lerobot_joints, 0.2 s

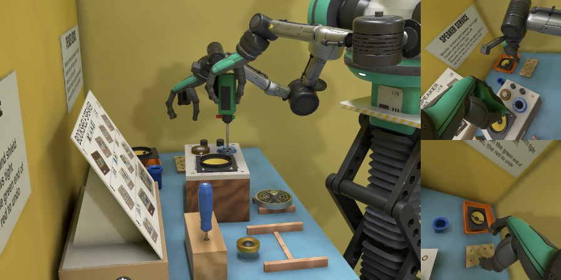R joints -6 24 28 121 4 -94 37, 365 -501 195, 1 0 -100, 56 -83 0, 60, tips 15 9 124, 24 84 125, 6 84 125, -10 40 66, -21 39 60. L joints 88 -2 -89 90 62 -60 45, 369 -251 295, -2 -5 -100, -59 81 -3, 35, tips 19 -21 124, 22 -72 126, 4 -70 125, -12 -66 121, -28 -66 109. Torso joints 373. Base. Camera 1107 858 593, -50 -81 -30, -85 53 -2
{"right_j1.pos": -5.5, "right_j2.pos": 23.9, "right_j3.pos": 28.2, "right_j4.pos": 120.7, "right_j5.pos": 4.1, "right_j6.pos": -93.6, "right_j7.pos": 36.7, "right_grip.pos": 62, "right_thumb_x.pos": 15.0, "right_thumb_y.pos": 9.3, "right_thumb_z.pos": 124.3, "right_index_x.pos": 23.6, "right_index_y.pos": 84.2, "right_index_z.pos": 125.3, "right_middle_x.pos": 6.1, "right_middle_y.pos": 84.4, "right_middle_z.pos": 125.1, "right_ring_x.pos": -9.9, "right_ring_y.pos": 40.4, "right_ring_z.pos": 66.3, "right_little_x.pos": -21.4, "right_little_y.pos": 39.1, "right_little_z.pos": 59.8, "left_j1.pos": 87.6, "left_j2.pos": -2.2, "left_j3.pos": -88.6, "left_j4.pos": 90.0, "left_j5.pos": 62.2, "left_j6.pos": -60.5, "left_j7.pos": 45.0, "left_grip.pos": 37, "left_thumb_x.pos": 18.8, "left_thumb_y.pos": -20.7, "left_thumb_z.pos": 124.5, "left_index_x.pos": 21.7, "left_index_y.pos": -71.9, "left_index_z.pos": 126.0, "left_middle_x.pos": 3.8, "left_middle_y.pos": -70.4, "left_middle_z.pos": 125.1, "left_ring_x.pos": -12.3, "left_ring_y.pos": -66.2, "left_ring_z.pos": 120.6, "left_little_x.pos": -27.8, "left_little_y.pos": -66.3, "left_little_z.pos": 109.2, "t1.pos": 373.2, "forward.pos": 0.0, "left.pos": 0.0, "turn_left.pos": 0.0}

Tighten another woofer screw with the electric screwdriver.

{"right_j1.pos": -5.3, "right_j2.pos": 24.0, "right_j3.pos": 28.1, "right_j4.pos": 120.5, "right_j5.pos": 4.1, "right_j6.pos": -93.6, "right_j7.pos": 36.7, "right_grip.pos": 63, "right_thumb_x.pos": 15.1, "right_thumb_y.pos": 9.0, "right_thumb_z.pos": 124.3, "right_index_x.pos": 24.0, "right_index_y.pos": 83.8, "right_index_z.pos": 125.3, "right_middle_x.pos": 6.3, "right_middle_y.pos": 83.9, "right_middle_z.pos": 125.1, "right_ring_x.pos": -10.0, "right_ring_y.pos": 40.4, "right_ring_z.pos": 66.7, "right_little_x.pos": -20.6, "right_little_y.pos": 39.1, "right_little_z.pos": 59.1, "left_j1.pos": 87.1, "left_j2.pos": -2.2, "left_j3.pos": -89.3, "left_j4.pos": 89.8, "left_j5.pos": 61.7, "left_j6.pos": -60.1, "left_j7.pos": 45.0, "left_grip.pos": 22, "left_thumb_x.pos": 19.4, "left_thumb_y.pos": -59.4, "left_thumb_z.pos": 110.4, "left_index_x.pos": 20.7, "left_index_y.pos": -50.5, "left_index_z.pos": 119.9, "left_middle_x.pos": 4.1, "left_middle_y.pos": -60.2, "left_middle_z.pos": 121.8, "left_ring_x.pos": -12.1, "left_ring_y.pos": -62.0, "left_ring_z.pos": 119.3, "left_little_x.pos": -27.7, "left_little_y.pos": -66.2, "left_little_z.pos": 109.1, "t1.pos": 372.9, "forward.pos": 0.0, "left.pos": -0.1, "turn_left.pos": 0.0}
